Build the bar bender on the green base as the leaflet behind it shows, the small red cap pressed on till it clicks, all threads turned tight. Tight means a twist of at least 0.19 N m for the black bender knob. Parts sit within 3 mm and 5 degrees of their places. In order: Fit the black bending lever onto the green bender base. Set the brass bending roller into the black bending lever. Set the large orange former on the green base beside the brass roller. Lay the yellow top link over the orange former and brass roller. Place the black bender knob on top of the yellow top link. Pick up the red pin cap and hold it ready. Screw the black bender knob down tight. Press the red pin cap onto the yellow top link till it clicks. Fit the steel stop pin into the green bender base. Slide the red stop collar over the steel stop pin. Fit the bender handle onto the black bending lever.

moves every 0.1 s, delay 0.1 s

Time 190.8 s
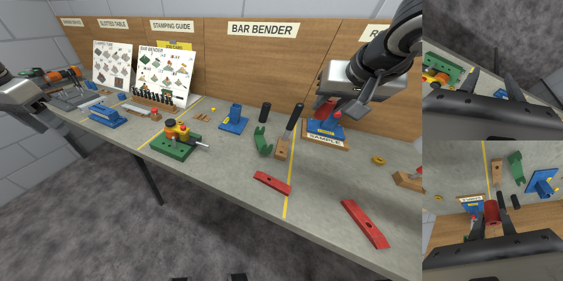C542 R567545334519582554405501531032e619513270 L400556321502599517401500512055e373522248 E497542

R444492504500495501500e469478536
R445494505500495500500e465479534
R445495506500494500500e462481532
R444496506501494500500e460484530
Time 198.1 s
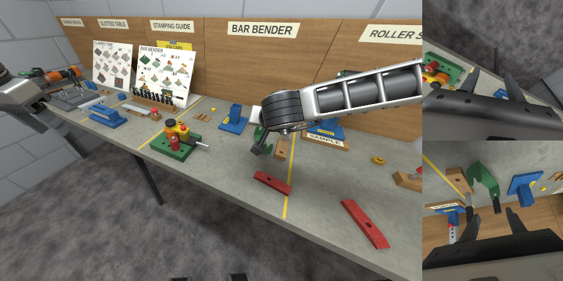C542 R552568348529562573407500537057e602510290 L401556321502599517401500512055e373522248 E497542

R545504503504507498500
R537505504503505499500
R528506505501503499500
R520506506501502499500
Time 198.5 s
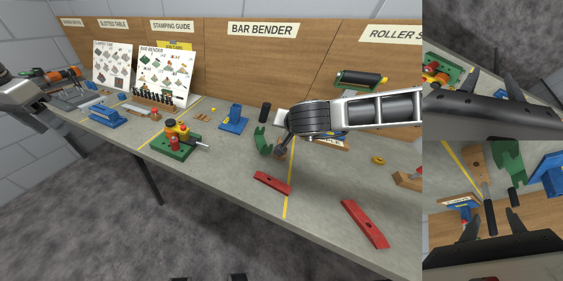C542 R569570349536558573410500544057e611514282 L400556321502599517401500512055e373522248 E497542

R510503505
hold
R500500500
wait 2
R503507509
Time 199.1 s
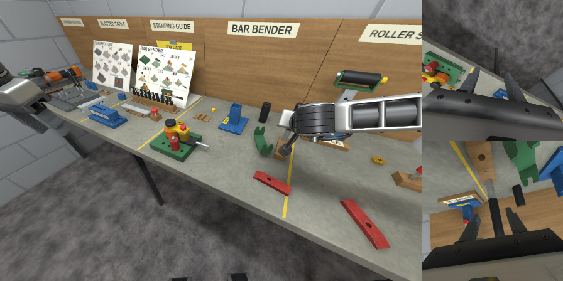C542 R571571351537557573411500545057e612515281 L400556321502599517401500512055e373522248 E497542

R506514518
R508517522499500500500
R509517521
R509514517
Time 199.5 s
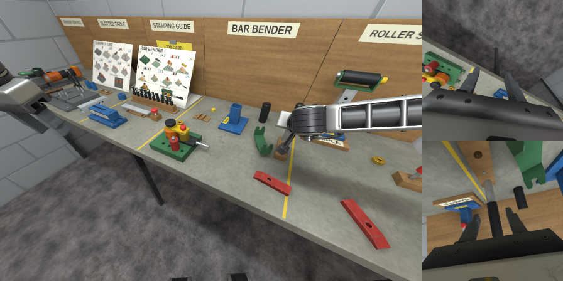C542 R574577358537558573411500545057e611518284 L401556321502599517401500512055e373522248 E497542

R507510513
R503505507
hold
hold
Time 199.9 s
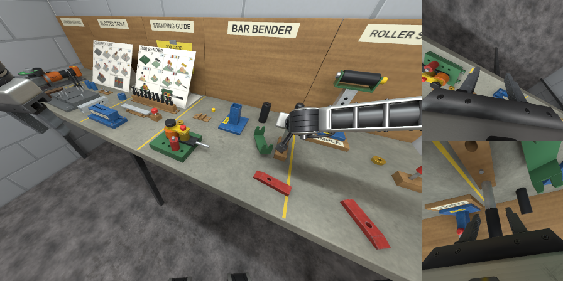C542 R576580363537558573411500545057e610519285 L401556321502599517401500512055e373522248 E497542

R500500500500500500460
R501500500500500500460
R500500500500500500460
R500500499500500500475
